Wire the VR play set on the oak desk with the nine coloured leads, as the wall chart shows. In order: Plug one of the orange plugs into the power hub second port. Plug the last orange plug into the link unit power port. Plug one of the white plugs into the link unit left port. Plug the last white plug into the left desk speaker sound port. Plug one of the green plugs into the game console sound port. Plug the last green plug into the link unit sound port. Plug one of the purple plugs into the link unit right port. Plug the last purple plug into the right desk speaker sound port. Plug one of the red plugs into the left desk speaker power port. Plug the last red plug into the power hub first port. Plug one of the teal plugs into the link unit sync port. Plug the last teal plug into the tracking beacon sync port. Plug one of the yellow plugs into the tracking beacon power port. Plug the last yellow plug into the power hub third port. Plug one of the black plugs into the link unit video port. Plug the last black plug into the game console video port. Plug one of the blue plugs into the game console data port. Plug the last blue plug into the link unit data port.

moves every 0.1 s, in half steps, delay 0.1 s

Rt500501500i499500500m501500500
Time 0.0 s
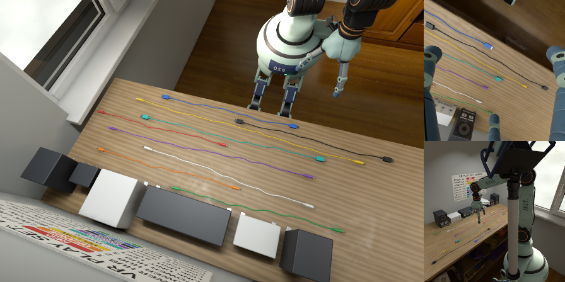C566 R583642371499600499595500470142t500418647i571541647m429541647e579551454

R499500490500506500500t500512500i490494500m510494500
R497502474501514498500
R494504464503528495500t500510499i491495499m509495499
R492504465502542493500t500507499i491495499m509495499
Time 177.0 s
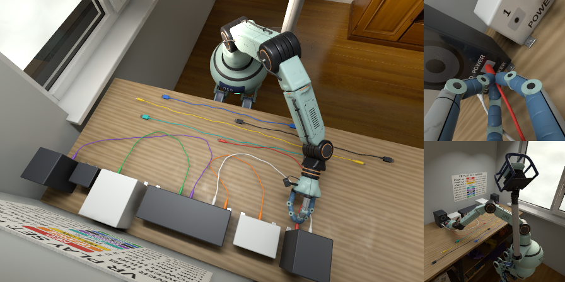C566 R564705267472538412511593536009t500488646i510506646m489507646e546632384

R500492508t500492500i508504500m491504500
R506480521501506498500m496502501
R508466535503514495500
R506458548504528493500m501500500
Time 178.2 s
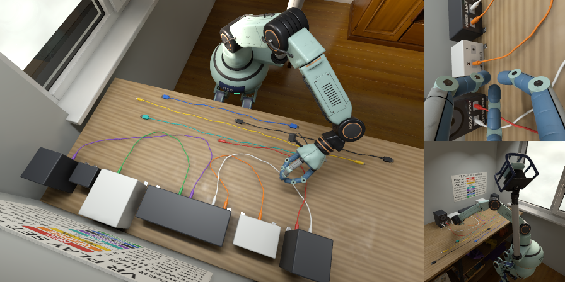C566 R552691305430561463560578516007t500487644i510506643m491505644e549620394

R448492579513560482500t500496502
R447494578512562482500
R449494577512560482500
R453496570512554482500
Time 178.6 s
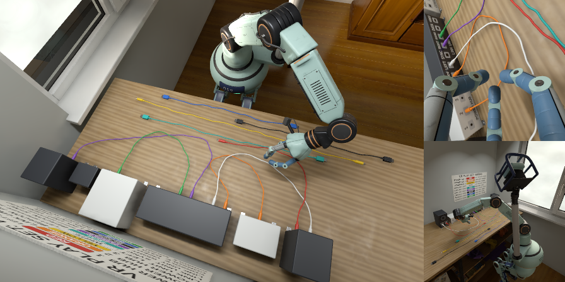C566 R541690323432573499573568493018t500483646i515508647m486508647e542616395

R458498562510546485500
R465506552506530492500
R471512544503516497500
R484510523
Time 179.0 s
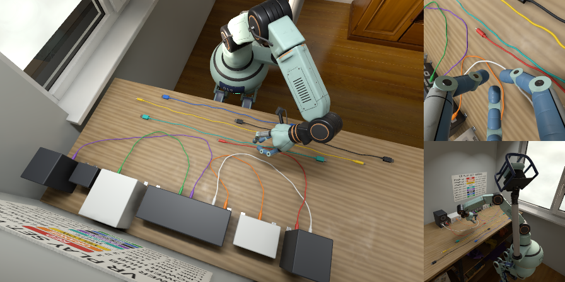C566 R533692335439577517574563479018t500483646i515509647m486508647e536611397

R494504508
hold
hold
B500499500
B500495500
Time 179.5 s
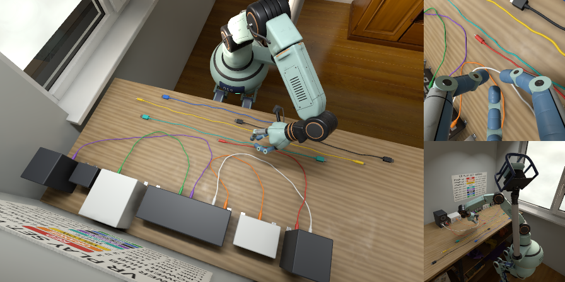C566 R533692336439577518574563478018t500483646i515509647m486508647e535611398

B499488500
B499480500
B498473500
B498470500
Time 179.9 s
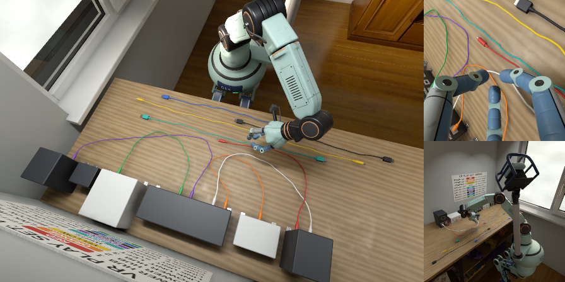C566 R527692339439577518574563478018t500483646i515509647m486508647e528611400

B499471500
B499474500
B499479500
B499487500
